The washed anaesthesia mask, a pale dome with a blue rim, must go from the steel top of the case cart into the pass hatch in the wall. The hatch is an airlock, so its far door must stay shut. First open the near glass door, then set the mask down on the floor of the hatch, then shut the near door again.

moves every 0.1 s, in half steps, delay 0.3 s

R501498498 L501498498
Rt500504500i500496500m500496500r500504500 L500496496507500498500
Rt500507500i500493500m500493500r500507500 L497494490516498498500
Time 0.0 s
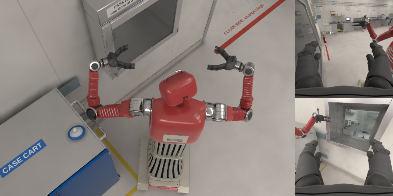C564 R618883511409507541540487591126t518426647i518574647m482574647r482426647e677944437 L481881512595507531531506405126t518574647i518426647m482426647r482574647e423936437

Rt500510500i500490500m500490500r500510500 L497494486526496495500
Rt500510500i500490500m500490500r500510500 L496492483530496495500
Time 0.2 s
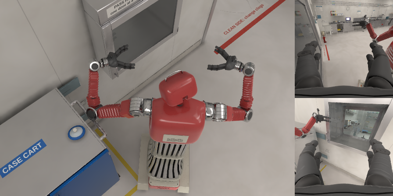C564 R618883511409507541540487591126t518427647i518573647m482573647r482427647e677944437 L481881511595506532531507405126t518574647i518426647m482426647r482574647e424937437

Rt500509500i500489500m500489500r500511500 L494492483535494494500
Rt500507500i500489500m500489500r500511500 L500498500500500500500
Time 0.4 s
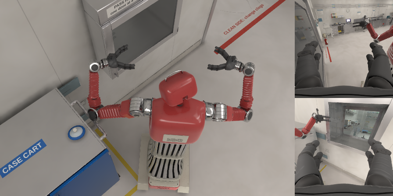C564 R618883511409507541540487591117t518433647i518567647m482567647r482433647e677944437 L480880510594502533533515407126t518574647i518426647m482426647r482574647e426940436

Rt500505500i500489500m500489500r500511500
Rt500505500i500489500m500489500r500511500
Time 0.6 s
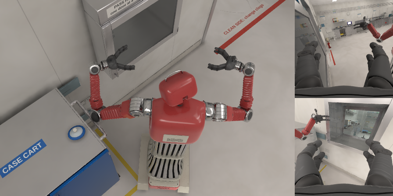C564 R618883511409507541540487591105t518439647i518560647m482560647r482440647e677944437 L480880509594499534533520408126t518574647i518426647m482426647r482574647e428943436

Rt500506500i500489500m500489500r500511500
Rt500507500i500489500m500489500r500511500
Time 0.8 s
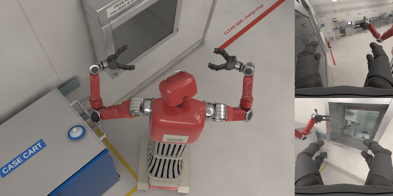C564 R618883511409507541540487591094t518443647i518554647m482554647r482446647e677944437 L480880509594499534533520408126t518574647i518426647m482426647r482574647e428943436

Rt500508500i500489500m500489500r500511500
Rt500509500i500489500m500489500r500511500
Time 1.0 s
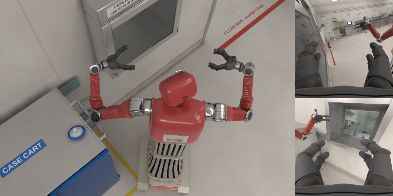C564 R618883511409507541540487591085t518446647i518547647m482547647r482453647e677944437 L480880509594499534533520408126t518574647i518426647m482426647r482574647e428943436

Rt500509500i500495500m500495500r500505500
Rt500509500i500495500m500495500r500505500
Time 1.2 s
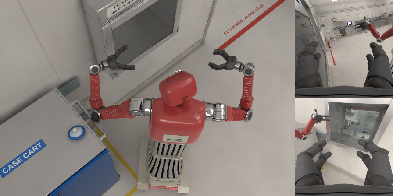C564 R618883511409507541540487591074t518451647i518541647m482541647r482459647e677944437 L480880509594499534533520408126t518574647i518426647m482426647r482574647e428942436

Rt500509500
Rt500505500
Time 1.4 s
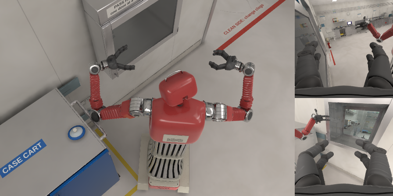C564 R618883511409507541540487591063t518457647i518536647m482536647r482464647e677944437 L480880509594499534533520408126t518574647i518426647m482426647r482574647e428942436

Rt500505500
Rt500504499i500494499m500494499r500506499 L501492498502500501500
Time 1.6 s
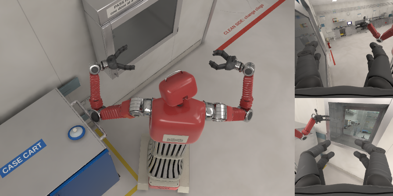C564 R618883511409507541540487591056t518462647i518534647m482534647r482466647e677944437 L480880509594499534533520408126t518574647i518426647m482426647r482574647e428942436

Rt500502500i500500499m500500499r500500499 L503476499509504506500
L506456500515508510500
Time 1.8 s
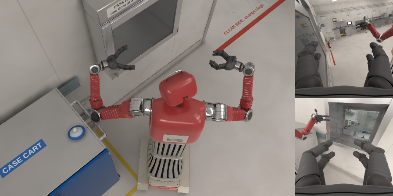C564 R618883511409507541540487591052t518465647i518533647m482533647r482467647e677944437 L480880509594499534533520408126t518574647i518426647m482426647r482574647e428942436

L508436501522510515500
Ri500501500m500501500r500499500 L507420498529510520500
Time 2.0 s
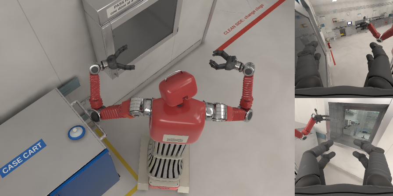C564 R618883511409507541540487591047t518467647i518530646m482530646r482470646e677944437 L480878509594500533532523408126t518574647i518426647m482426647r482574647e427941438

L501410496531506519500
L496404494534502518500
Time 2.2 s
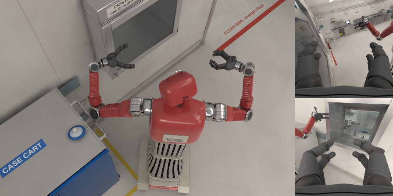C564 R618883511409507541540487591050t518467647i518533646m482533646r482467646e677944437 L481872509596503529527532409126t518574647i518426647m482426647r482574647e424935443

L489400489535496516500
L485400488534488511500
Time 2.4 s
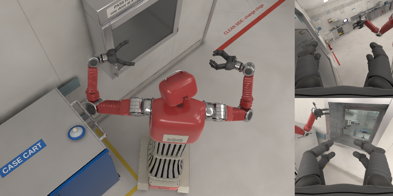C564 R618883511409507541540487591050t518467647i518533646m482533646r482467646e677944437 L482863509596507527522544413126t518574647i518426647m482426647r482574647e420927448

L482402486534482507500
L477410487533480502500
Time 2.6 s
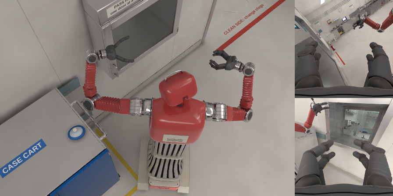C564 R618883511409507541540487591050t518467647i518533646m482533646r482467646e677944437 L481853508595509529519556419126t518574647i518426647m482426647r482574647e417918451

L473414487531478497500
L471420491531476493500
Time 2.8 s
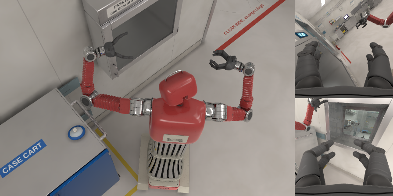C564 R618883511409507541540487591050t518467647i518533646m482533646r482467646e677944437 L479842507593508536522566428126t518574647i518426647m482426647r482574647e414911451

L470428490528474489500
L468434489527472487500
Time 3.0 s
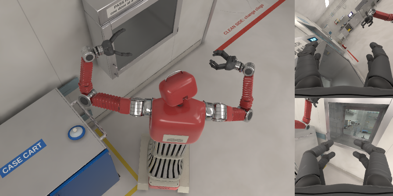C564 R618883511409507541540487591050t518467647i518533646m482533646r482467646e677944437 L476833506590503544528574438126t518574647i518426647m482426647r482574647e413907451

L464438488526472484500
L461444489524474482500
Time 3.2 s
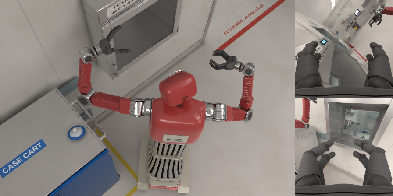C564 R618883511409507541540487591050t518467647i518533646m482533646r482467646e677944437 L472825506585495552536578449126t518574647i518426647m482426647r482574647e413906451

L457450489524476482500
L453456488523474481500
